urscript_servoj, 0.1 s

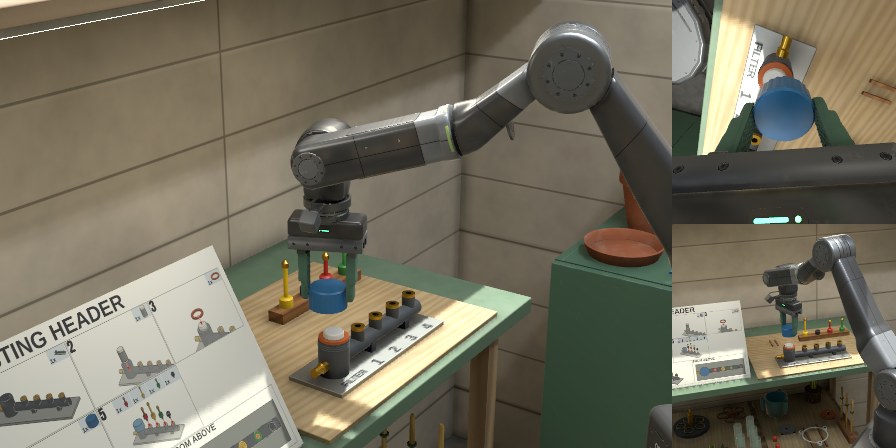R joints 22 48 57 0 74 -93, 614 -296 147, 0 -1 -100, 95 -32 0, 57. Torso joints 474. Camera 792 1131 796, -12 -93 -35, -99 14 -1
servoj([0.3852, 0.8454, 1.0008, -0.0050, 1.2891, -1.6264])
rq_move(123)
set_torso([0.474])

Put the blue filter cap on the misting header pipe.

servoj([0.3691, 0.8296, 1.0453, -0.0038, 1.2635, -1.6587])
rq_move(146)
